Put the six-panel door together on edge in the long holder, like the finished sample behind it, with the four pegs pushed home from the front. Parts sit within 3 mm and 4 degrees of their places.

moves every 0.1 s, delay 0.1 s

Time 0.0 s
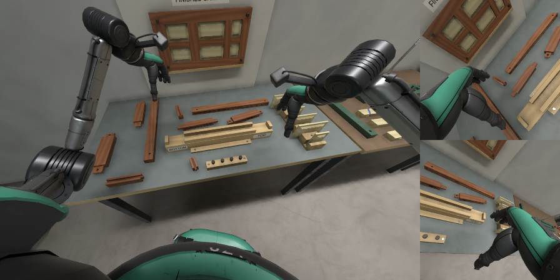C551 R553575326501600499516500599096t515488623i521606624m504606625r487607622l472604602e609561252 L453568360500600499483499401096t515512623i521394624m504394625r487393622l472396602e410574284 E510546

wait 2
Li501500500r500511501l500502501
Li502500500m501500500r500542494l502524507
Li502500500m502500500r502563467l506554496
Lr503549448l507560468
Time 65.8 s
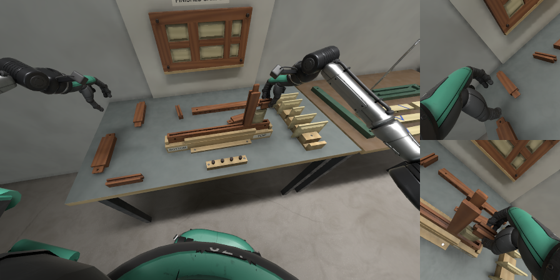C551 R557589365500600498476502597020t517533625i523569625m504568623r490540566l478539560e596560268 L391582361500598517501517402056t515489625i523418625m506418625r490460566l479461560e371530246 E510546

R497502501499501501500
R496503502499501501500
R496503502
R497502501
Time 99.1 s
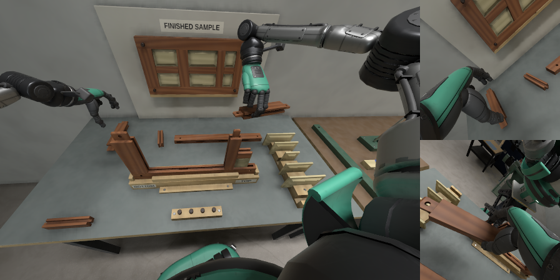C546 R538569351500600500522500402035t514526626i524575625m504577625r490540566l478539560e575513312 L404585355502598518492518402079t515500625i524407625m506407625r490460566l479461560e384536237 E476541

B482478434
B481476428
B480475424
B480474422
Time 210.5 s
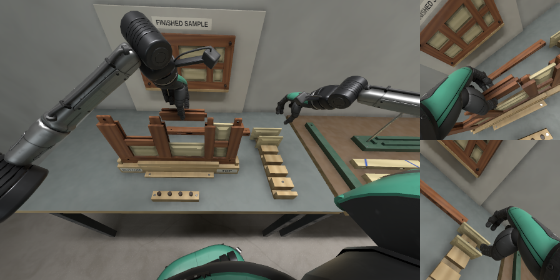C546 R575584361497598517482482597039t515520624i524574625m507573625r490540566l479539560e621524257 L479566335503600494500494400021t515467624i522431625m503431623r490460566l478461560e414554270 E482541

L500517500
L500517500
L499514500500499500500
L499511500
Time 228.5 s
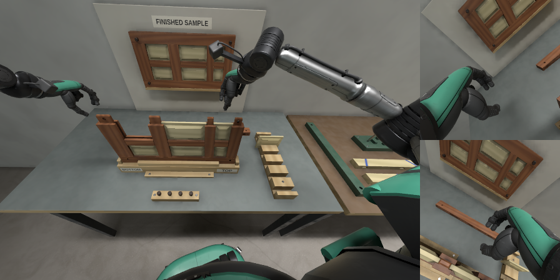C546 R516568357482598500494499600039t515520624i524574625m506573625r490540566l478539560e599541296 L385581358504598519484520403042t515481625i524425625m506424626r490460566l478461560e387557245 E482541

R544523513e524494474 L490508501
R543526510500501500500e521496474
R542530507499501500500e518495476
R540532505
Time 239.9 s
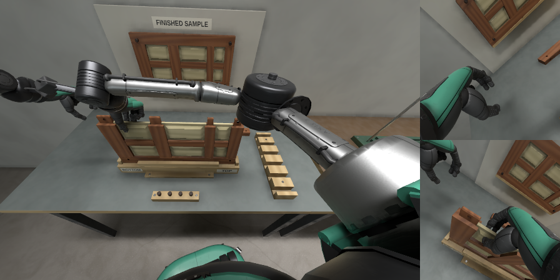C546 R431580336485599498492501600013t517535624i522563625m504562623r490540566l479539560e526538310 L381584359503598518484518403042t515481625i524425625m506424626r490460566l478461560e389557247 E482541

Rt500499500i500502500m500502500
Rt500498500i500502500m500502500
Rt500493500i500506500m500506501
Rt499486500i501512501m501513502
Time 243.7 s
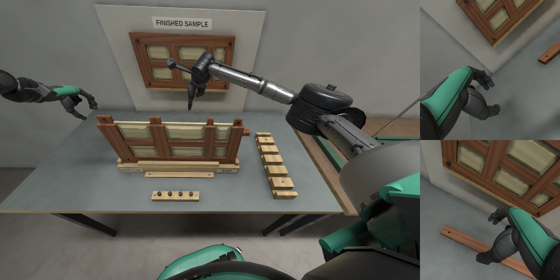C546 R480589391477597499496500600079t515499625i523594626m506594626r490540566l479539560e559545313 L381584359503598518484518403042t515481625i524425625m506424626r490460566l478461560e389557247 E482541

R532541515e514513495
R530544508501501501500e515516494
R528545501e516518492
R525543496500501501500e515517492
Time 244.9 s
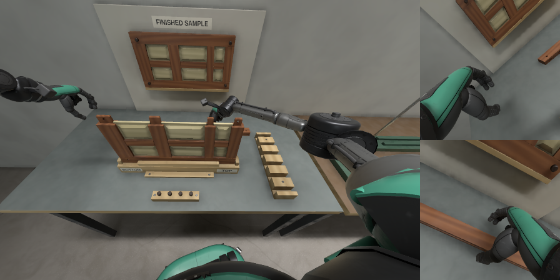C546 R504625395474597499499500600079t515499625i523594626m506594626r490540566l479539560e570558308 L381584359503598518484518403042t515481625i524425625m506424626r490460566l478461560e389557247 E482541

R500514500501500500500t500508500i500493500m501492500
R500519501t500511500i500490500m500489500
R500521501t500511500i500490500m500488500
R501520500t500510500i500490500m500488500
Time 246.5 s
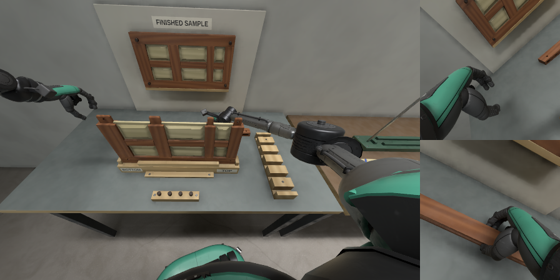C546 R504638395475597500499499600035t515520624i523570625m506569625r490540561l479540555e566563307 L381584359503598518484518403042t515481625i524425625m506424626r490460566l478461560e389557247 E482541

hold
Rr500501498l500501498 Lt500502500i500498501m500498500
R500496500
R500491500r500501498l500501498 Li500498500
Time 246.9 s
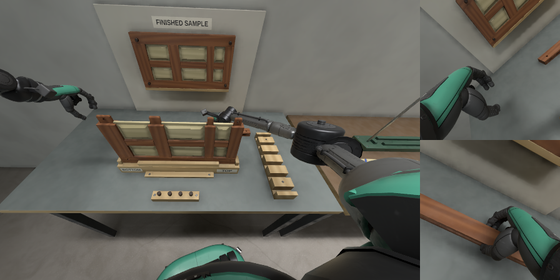C546 R504638395475597500499499600035t515520624i523570625m506569625r490541558l478540553e566563307 L381584359503598518484518403043t515482625i524424625m506424626r490460566l478461560e389557247 E482541

R500483500
R500475500
R501466501502500500500r499501499e512485503
R500460502503499500500e514482502
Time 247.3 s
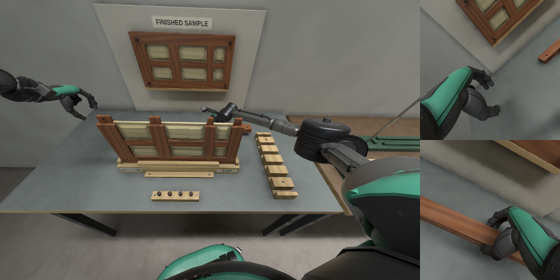C546 R504632395475597500499499600035t515520624i523570625m505569625r490542556l478541551e568561307 L381584359503598517484518403046t515483625i524423625m506422626r490460566l478461560e389557246 E482541

R501452504505500500500e514482502
R501447504506500500500e514483501
R500444505507500501500e513482501
R500444505507499501500e510482501
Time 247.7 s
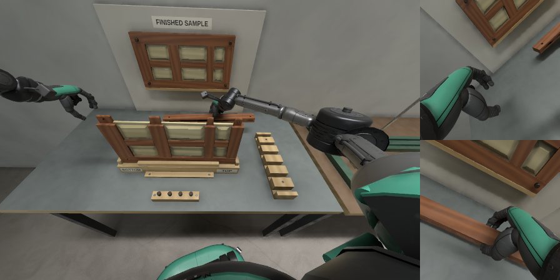C546 R504612397475597507499492600035t515520624i523570625m505569625r490542556l478541551e574553308 L381584359503598517484518403046t515483625i524422625m506422626r490460566l478461560e389557247 E482541

R500443505507499500500e508483501
R500442504507499500500e507483501 L500498500
R498444502507499500500e506483500 L502494501
R497444499508498501500e506483500 L505486503499499500500
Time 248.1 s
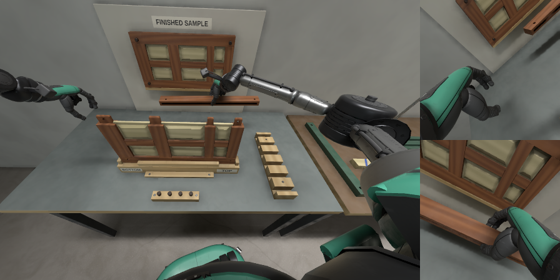C546 R504588400474595517498482598035t515520624i523570625m505569625r490542556l478541551e578546308 L381584359503598517484518403046t515483625i524422625m506422626r490460566l478461560e389557247 E482541

R492448490509496501500 L510475507
R487455479510494501500 L515466510498499500500
R482465471514495502500 L518457512
R479475466517497502500 L520453513498499501500
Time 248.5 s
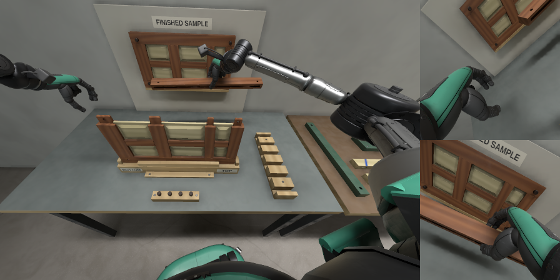C546 R500566397472592528493468595035t515520624i523570625m505569625r490542556l478541551e582540307 L385574362503599516485516402046t515483625i524422625m506422626r490460566l478461560e390552251 E482541

R478483465518499501500 L521451513498499500500
R479483467519500501500t502534489r500501500 L523451512498498500500
R479485469519501501500e499506500 L526453509498498500500
R479485470519501501500 L530455506497498500500
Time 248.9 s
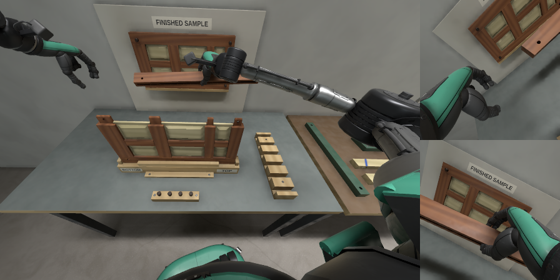C546 R491557383470580551491444582035t515520624i523570625m505569625r490543556l478541551e586543305 L394554368503599513487513402046t515483625i524422625m506422626r490460566l478461560e397540261 E482541

R479485470520501501500 L534458502497498500500e516470512
R480485471520501501500 L537461497497498501500
R480485471519501501500 L540466492496497501500
R480485471519501501500 L544471488496497500500
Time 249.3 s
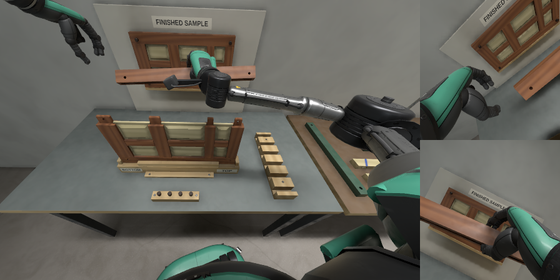C546 R483550373470564571493425565035t514520624i523569625m505569625r490543556l478541551e582546306 L406538369502600509490509401046t515483625i524422625m506422626r490460566l478461560e404528266 E482541

R480487471519502501500e480507507 L545476484496497500500
R480487472520502501500 L545481481496497500500
R480488472520501502500 L546485479495497500500
R481491473519501501500 L546488477495497500500
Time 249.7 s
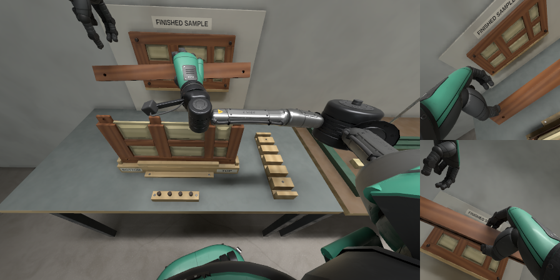C546 R473543359471538588496408538035t514520624i523569625m505569625r490543556l478541551e574550309 L427525363501600503495503400046t515483625i524422625m506422626r490460566l478461560e408523269 E482541

R483494476517501501500 L546489476495498500500
R484499479515501501500 L544492476495498500500
R487504483513501501500e482506502 L538503479496498500500
R490508486510501500500e486505501 L529514484497498500500
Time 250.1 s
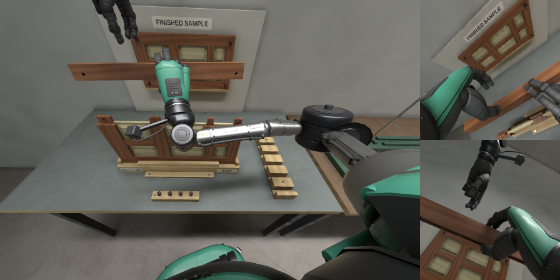C546 R465540349472513595498401513035t514520624i523569625m505569625r490543556l478541551e565555310 L447521353501600496499496400046t515483625i524422625m506422626r490460566l478461560e413521271 E482541

R494510492506500500500e492505500 L516517491
R497510497 L505514496
R499506499 L500508498
R500501499 L500502499
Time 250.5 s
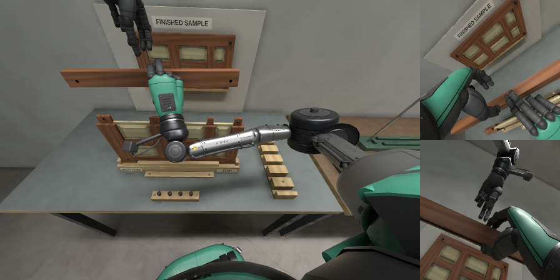C546 R463544345472504596498400503035t514520624i523569625m505569625r490543556l478541551e561557310 L455527348501600494501494400046t515483625i524422625m506422626r490460566l478461560e413526272 E482541

hold
hold
hold
hold
L500507499500500499500
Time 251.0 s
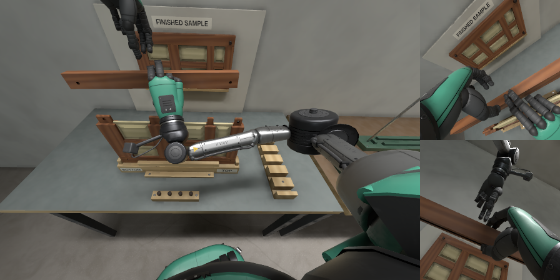C546 R463544345472504596498400504035t514520624i523569625m505569625r490543556l478541551e561557310 L455527348501600493501493400046t515483625i524422625m506422626r490460566l478461560e412526272 E482541

L500515498
L499522497500499499500e490513496
L499525497
Rt505534489m500481493 L500524497499500499500
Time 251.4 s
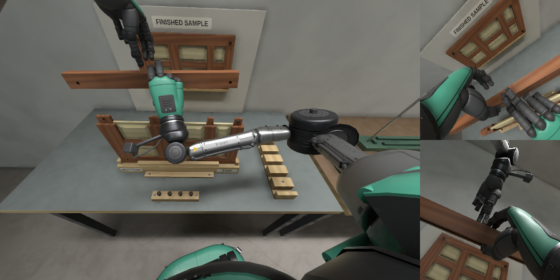C546 R463544345472504596498400504035t514520624i523569625m505569625r490543556l478541551e561557310 L455532347502600494501493400046t515483625i524422625m506422626r490460566l478461560e410530271 E482541

L500518498
L500510499
hold
hold
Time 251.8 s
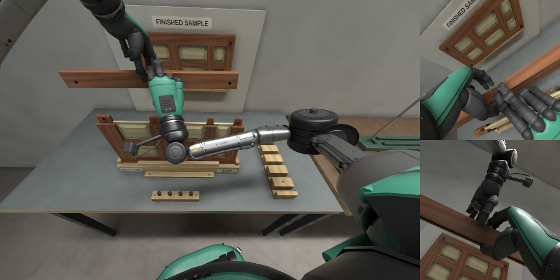C546 R463544345472504596498400504035t515520624i523569625m506569626r490543556l478541551e561557310 L455541346503600493501493400046t515483625i524422625m506422626r490460566l478461560e407535269 E482541

L500499499
Lt500496500i500503500m500504500
Lt500491500i500508500m500509500
Lt500487500i500512500m500513500
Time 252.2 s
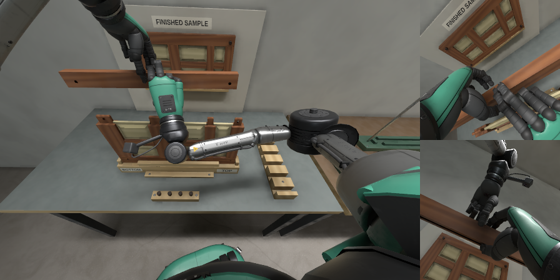C546 R463544345472504596498400504035t516520624i523569625m506569626r490543556l478541551e561557310 L455541346503600493501493400046t515483625i524422625m506423626r490460566l478461560e407535269 E482541

Lt500488500i500512500m500513500
Lt500498499i500502500m500502499
Lt501489497i499504499m500505497r500500498l500500498
Lt502478492i498508497m499509495r500500497l501500497
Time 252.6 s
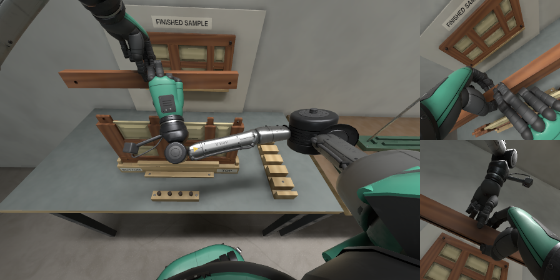C546 R463544345472504596498400504035t515520624i523569625m506569626r490543556l478541551e561557310 L455541346503600493501493400024t515473625i524434626m506435626r490460566l478461560e407535269 E482541

Lt503473490i498512496m499513495r500500497
Lm499513495r500500497l501499497
Lt503474490i499513496m500514494r500500497
Lr500500497l501500498
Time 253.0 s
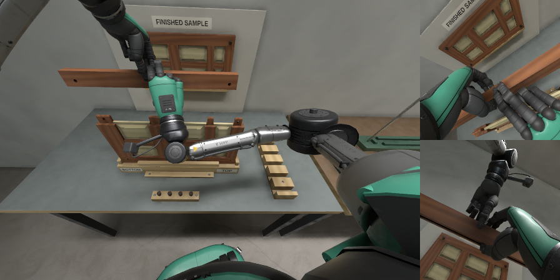C546 R463544345472504596498400504035t516520624i523569625m506569626r490543556l478541551e561557310 L455541346503600493501493400020t515470624i523435625m506435625r490460563l479461557e407535269 E482541

Rt502534489 Lt502474490r500500497l500500498
Ll500500498
Rt501526493i498487496m500486494 Lr500499497l500500498
Rt500509499i499495499m500495499
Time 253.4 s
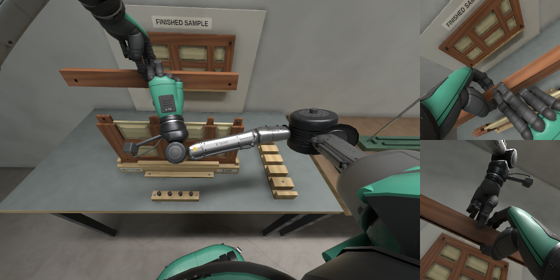C546 R463544345472504596498400504035t516520624i523569625m506569626r490543556l478541551e561557310 L455541346503600493501493400020t515470624i524435625m507435625r490460559l479460553e407535269 E482541

Rt500499500i500501500m500501500 Ll500499498
Rt500499500i500502500
Rt500499500i500502500m500502500 Lr499499499
Rt500499500i500502500m500502500
Rt500497500i500506500m500507500r500499501l500499501 Lt503474490r500498499l500499500
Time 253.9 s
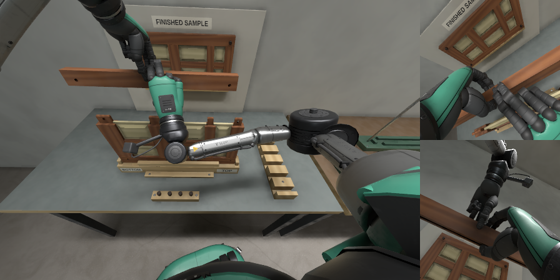C546 R463544345472504596498400504040t516516624i523571625m507571626r490543556l478541551e561557310 L455541346503600493501493400020t515470624i524435625m507435625r490459557l478459551e407535269 E482541

Rt500492500i500510500m500511500r500500503l501498503
Rr500499504l501498505
Rt500498500i501505500r500497505
Rr500497504
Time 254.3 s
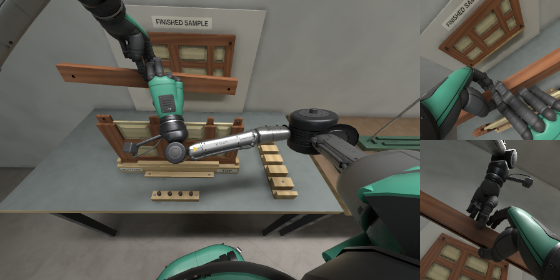C546 R463544345472504596498400504056t516509625i523580625m507581626r490542559l479539554e561557310 L455542346503600493501493400020t516470624i524435625m507435625r490457556l478458551e407535269 E482541

Rt499502500r500498504l500500502
Rr500500502
R500501500r500500502l500500502
Rt500501500
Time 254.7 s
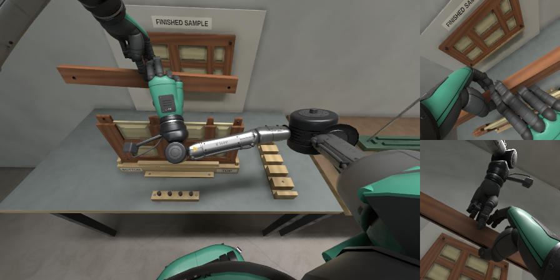C546 R463544345472504596498400504057t515510625i524582625m507582626r490539564l478539557e561557310 L455542346503600493501493400020t516470624i524435625m507435625r490457556l478458551e407535269 E482541

R500501499r500501502l501500502
R501501498
R502500493
R504499487
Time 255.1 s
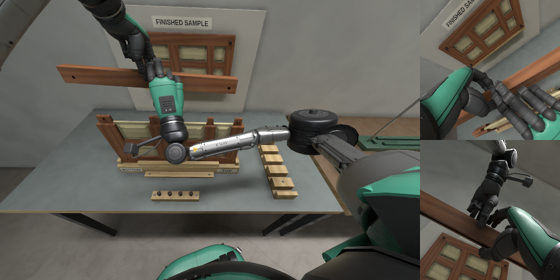C546 R463545345472504596498400504056t515511625i524582625m507582626r490540566l479539559e561557310 L455542346503600493501493400020t516470624i524435625m507435625r490457556l478458551e407535269 E482541

R507498478
R511497472498501500500e504501499
R517492478492501500500
R521486489486500500500
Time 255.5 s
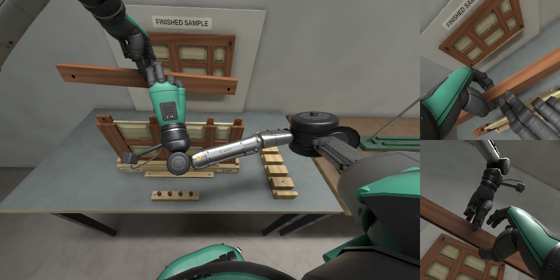C546 R466544336472505596498400505056t515511625i524582625m507582626r490540566l479539560e562558309 L455542346503600493501493400020t516470624i524435625m507435625r490457556l478458551e407535269 E482541

R522483499483500500500
R522482504482500500500
R522482507482500500500e519486498
R522482508482500500500e518484498
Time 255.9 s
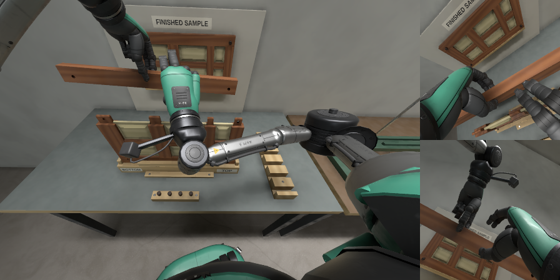C546 R475538335473528592498404528056t515511625i524582625m507582626r490540566l479539560e570556309 L455542346503600493501493400020t516470624i524435625m507435625r490457556l478458551e407535269 E482541

R522482509482501500500e517485498
R522483510482501500500e517486497
R522482514482500500500
R522483517482500499500
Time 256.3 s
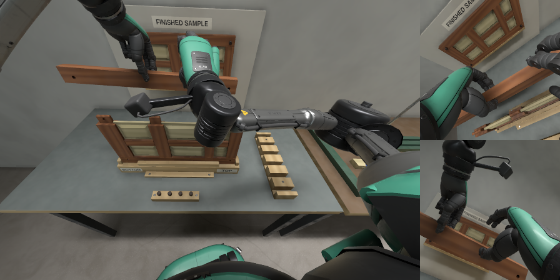C546 R484532339473552581499415553056t515511625i524582625m507582626r490540566l479539560e578549307 L455542346503600493501493400020t516470624i524435625m507435625r490457556l478458551e407535269 E482541

R522487520482500499500
R522490520482500500500
R522493511482500500500
R522495500481500500500
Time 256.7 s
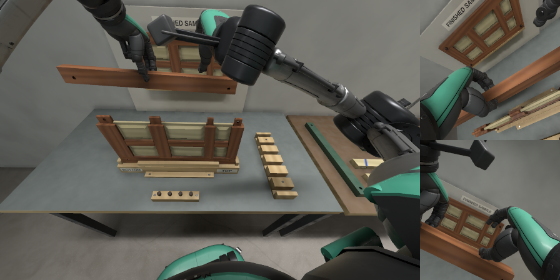C546 R494527347474572565498433574056t515511625i524582625m507582626r490540566l479539560e585544305 L455542346503600493501493400020t516470624i524435625m507435625r490457556l478458551e407535269 E482541

R522496494481500500500e510487495
R522496492482500500500e509488495 Lt502474490m498513495r499500500
R522496490482500500500 L502499497
R523497490481500499500 L504500495501500500500
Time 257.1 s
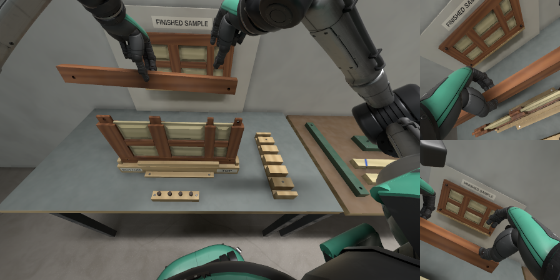C546 R502526345473585545498453588056t515511625i524582625m507582626r490540566l479539560e590540303 L455542346503600493501493400020t516470624i524435625m507435625r490457556l478458551e407535269 E482541

R523497489481500499500 L507502492502500500500
R521498489482500499500e508490495 L510503489503500500500
R520498490483500499500e512486492 L514504485503500500500
R518497491485501500500e511486492 L515505482503500500500
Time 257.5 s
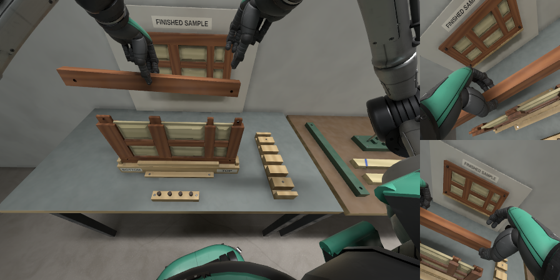C546 R513525339474595517498482598056t515511625i524582625m507582626r490540566l479539560e593536301 L458543343503600495501495400020t515470624i524435625m505435625r490457556l478458551e406537268 E482541

R513498493489501500500e508491494 L514505484503500500500
R508499495493500500500e505495496 L512504487502500499500
Re503495497 L508502491501500499500
L505502494501500500500
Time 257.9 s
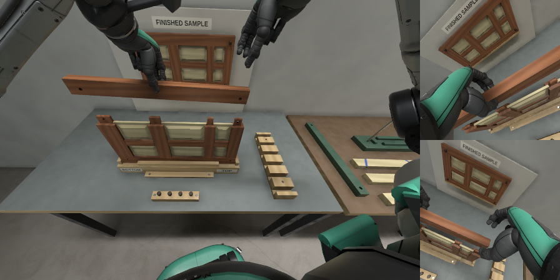C546 R519524336474597502499498600056t515511625i524582625m507582626r490540566l479539560e597532298 L463545338503600500502500400020t515470624i524435625m505435625r490457556l478458551e405540267 E482541

hold
L501499498
hold
hold
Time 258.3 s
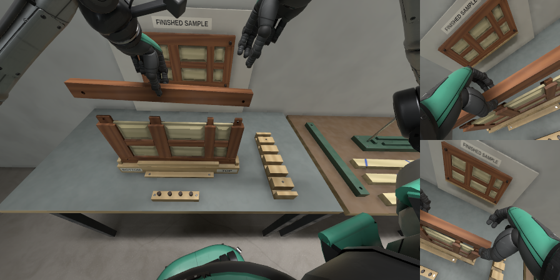C546 R519524336474597500499500600056t515511625i524582625m507582626r490540566l479539560e597531298 L465546336503600501502501400020t515470624i524435625m505435625r490457556l478458551e405541267 E482541

L500498500
hold
R501502500t500505500i500495500m500495500
R501507500
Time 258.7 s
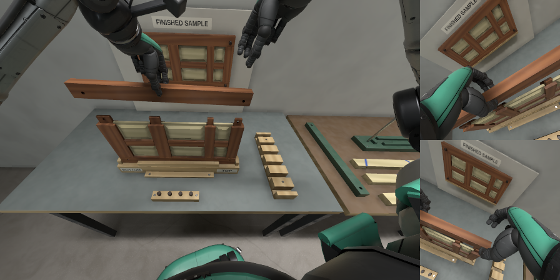C546 R519524336474597500499499600056t515511625i524582625m507582626r490540566l479539560e597531298 L465546335503600501502501400020t515470624i524435625m505435625r490457556l478458551e405541267 E482541

R501515502500499501500t500503500i500499500m500498499
R501524503499498502500t501512498i499494499m500494498r500500498l500500498
R502530504499498503500t500501500i500499500m500499500r500500499l500501500
R501533504500499503500r500500501l500500501
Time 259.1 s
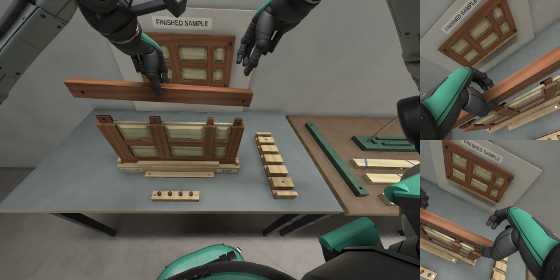C546 R520529337473596500498500600047t515516625i524578625m507578625r490540566l479539560e601534295 L465546335503600501502501400020t515470624i524435625m505435625r490457556l478458551e405541267 E482541

R498531502500499502500r500500501l500500501
R495526500i500501500
R495520500 Lt501474490i498514495
R496515500
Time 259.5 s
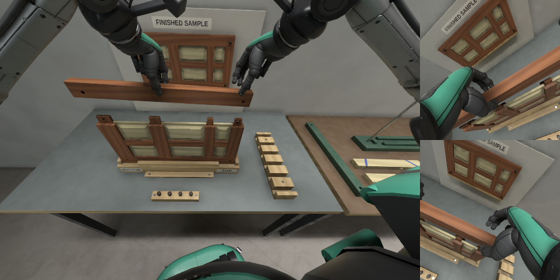C546 R519544338470595498496500600045t515517625i524577625m507577626r490540566l478539560e606538289 L465546335503600501502501400020t515470624i524435625m505435625r490457556l478458551e405541267 E482541

R497509499
hold
hold
hold
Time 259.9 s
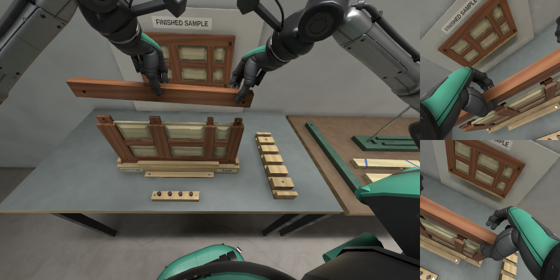C546 R518548338470595498496500600046t515517625i524577625m507577626r490540566l478539560e607539288 L465546335503600501502501400020t514470624i523435625m505435625r490457556l478458551e405541267 E482541

Rt500506500i500494500m500494500
R500500500t500512500i500489500m500488500
Rt500512500i500488500m500487500
Rt500505500i500487500m500487500
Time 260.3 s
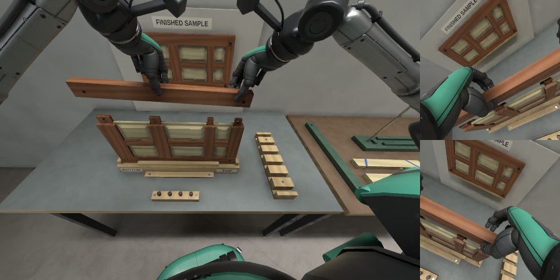C546 R518549338470595498496500600029t515525625i524569626m507568626r490540566l478539560e607539288 L465546335503600501502501400020t514470624i523435625m505435625r490457556l478458551e405541267 E482541

Rt500502499i500499499m500499499
Rt501509497i499500499m499499498r500500498l501500498
Rt502518495i499498498m499497497r500500497
Ri499494498m499493497r500500497l501500497
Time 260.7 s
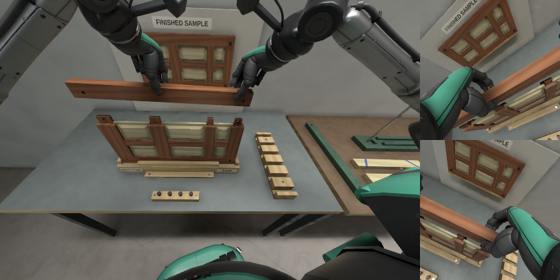C546 R517549338470595498496500600023t515528624i524566625m506565625r490540565l479539559e607539288 L465546335503600501502501400020t514470624i523435625m505435625r490457556l478458551e405541267 E482541

Rt501515496i499492498m500491497r500500497
Rr500500497l501500498
Rr500500497l500500498
Rr500500497l500500498
hold
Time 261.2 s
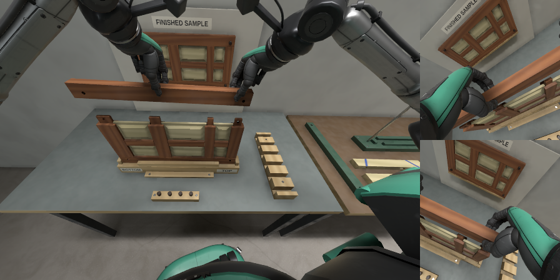C546 R517549338470595498496500600021t515529624i524565625m507565625r490540561l479539555e607539288 L465546335503600501502501400020t514470624i523435625m505435625r490457556l478458551e405541267 E482541

R500502499r500501497l500501498 L500502500
R500506499 L499508500500501499500m501512496
R499511499500501499500 L499514499500501498500
R499515498500502498500r500501499l500501498 L499518499500501498500
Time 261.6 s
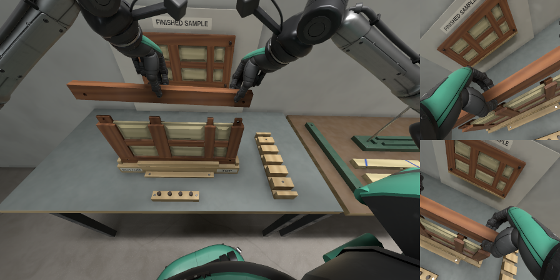C546 R517550338470595498496500600021t515528624i524565625m507564625r490541558l479540553e607539288 L465548336504600501501501400020t514470624i523435625m506435625r490457556l478458551e404542267 E482541

R499515497500501498500 L499518499500501498500
R499513498500501498500 L499516499500501498500
R499510499r499501499l500501500 L499512500500501498500
R499508499 L500508500
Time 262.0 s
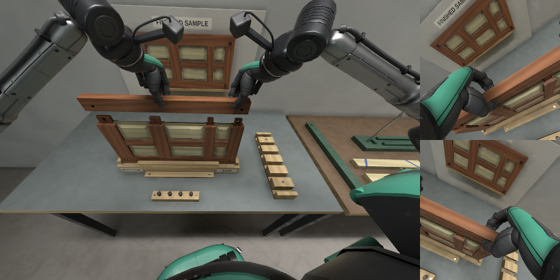C546 R517556337473596499498500600021t515528624i524565625m507565625r490542557l478541551e607540287 L465556335507600501500501400020t515470624i523435625m507435625r490457556l478458551e402548264 E482541

R500507499 L500506499
R501509499 L501508499
R500510500 L500509500
R500511500 L500510500
